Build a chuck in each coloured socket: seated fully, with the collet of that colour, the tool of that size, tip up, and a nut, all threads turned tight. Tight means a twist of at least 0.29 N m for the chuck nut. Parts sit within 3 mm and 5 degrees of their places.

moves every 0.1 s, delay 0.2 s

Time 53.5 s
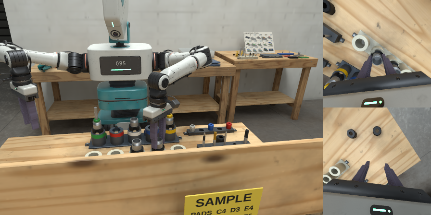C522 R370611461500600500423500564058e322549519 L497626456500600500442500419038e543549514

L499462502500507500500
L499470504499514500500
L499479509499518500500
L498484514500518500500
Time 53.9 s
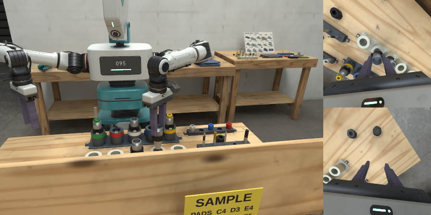C522 R370611462500600500423500564058e322549519 L497611456500600500436500423038e543543516

L497491520501518500500e509494509
L496495524500518500500e512496510
L495498527500517500500e513498510
L495498528500517500500e512498510
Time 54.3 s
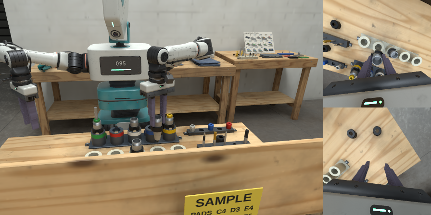C522 R370611461500600500423500564058e322548519 L496606463500600500417500444038e547541520

L495498528501518500500e511499510
L496498528501518500500e510499509
L496498527500518500500e510500509
L495499527500517500500e509500508
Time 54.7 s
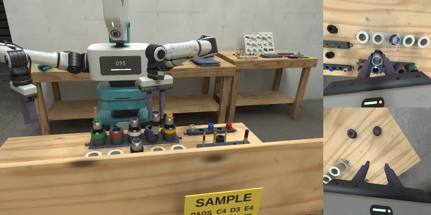C522 R370611462500600500423500564058e322549519 L494606474500600500406500466038e551541523

L495499528501517500500e508500508
L495498528501518500500e507500507
L495498528500518500500e507500507
L495499528500518500500e507500507
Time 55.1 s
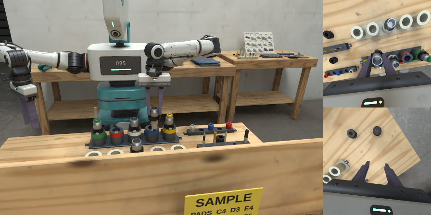C522 R370611462500600500423500564058e322549519 L492606487500600500400500496038e556541528

L496499527501517500500e506500506
L496498526501516500500e504500505
L496498521500513500500e503499504
L497498515500510500500e502499503
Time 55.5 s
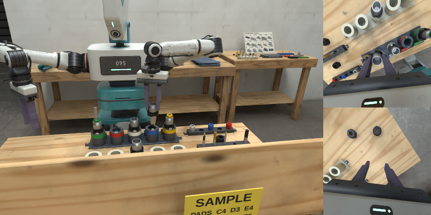C522 R370611462500600500423500564058e322548519 L490607500500600500403500523038e559541530

L498498508e500499501
L500498503501502500500
hold
hold
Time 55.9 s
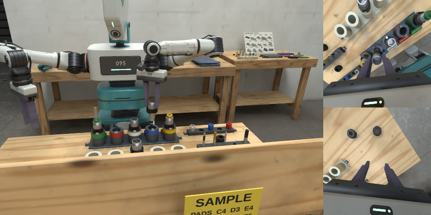C522 R370611462500600500423500564058e322548519 L489607505500600500406500535038e559541531

L499506499499499500500
L499514498
L499522499
L499527500
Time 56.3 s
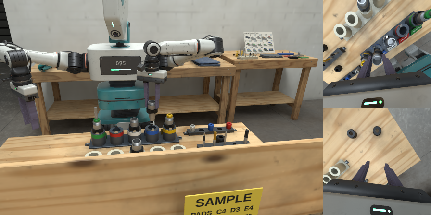C522 R370611462500600500423500564058e322548519 L489608505500600500406500535038e559542531

L500528501e499511495
L500526501e500509496
L500519500e500508497
L500513500e500506498
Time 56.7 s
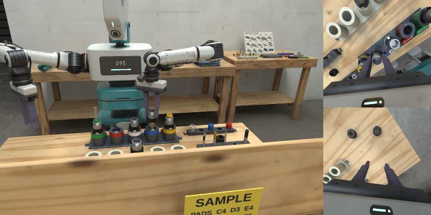C522 R370611462500600500423500564058e322548519 L489622505500600500406500535038e560548528

L500508501e499504498
L500504501e499502499
L500501500e499499500
hold
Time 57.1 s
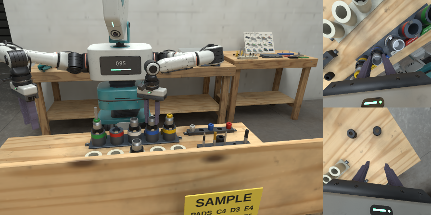C522 R370611462500600500423500564058e322548519 L489628505500600500406500535038e560551527

hold
L500501500500500500520
L500499500
L500494500
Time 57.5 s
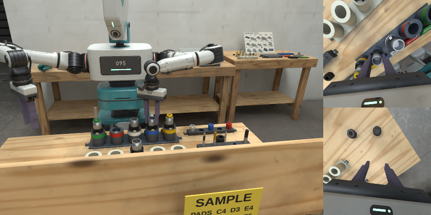C522 R370611462500600500423500564058e322548519 L489628505500600500406500535038e560550527

L500487500
L500481500
L502477501500499500500
L509472504501493500500
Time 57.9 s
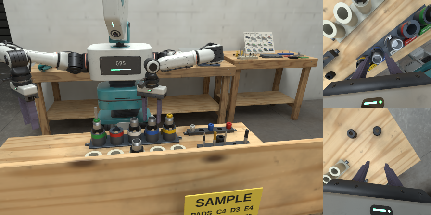C522 R370611462500600500423500564058e322548519 L489623505500600500406500535058e560548528

L519469507501487500500
L532480512500485500500
L543496516500486500481e528508542
L547503517500487500500e529514548
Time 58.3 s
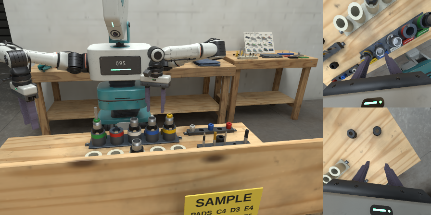C522 R370611462500600500423500564058e322548519 L497612508500600500402500519058e566546538

L547504517500487499500e525518548
L546506517501487499500e521522548
L545510517501487499500e517524549
L540520515500487499500
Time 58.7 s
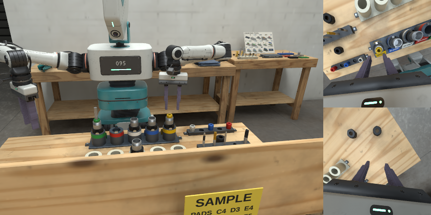C522 R370611462500600500423500564058e322548519 L515613514499600499400499501038e576551555

L534531513500487499500
L529537510501487499500
L526537509501488499500
L521530508500490499500
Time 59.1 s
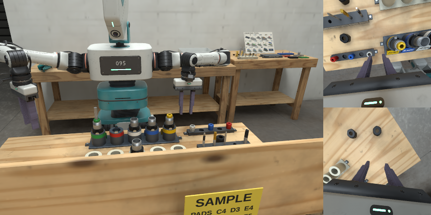C522 R370611462500600500423500564058e322548519 L533626521499600500402499479039e582565579

L515521506499493499500
L508511503500496499500
hold
L500500500500500500500
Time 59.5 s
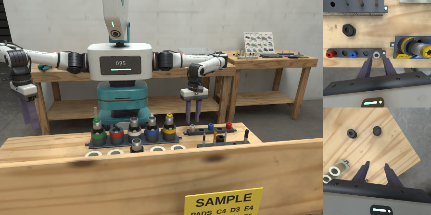C522 R370611462500600500423500564058e322548519 L540636524500600500405500468039e581569587

hold
hold
L500507498
L499514498
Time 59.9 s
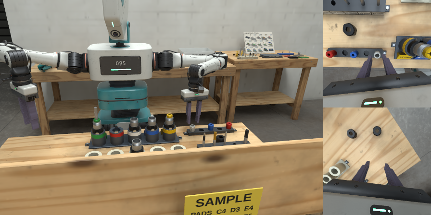C522 R370611462500600500423500564058e322548519 L540636524500600500405500468039e581569587

L500514499
L500511500
L500508500
L500504500
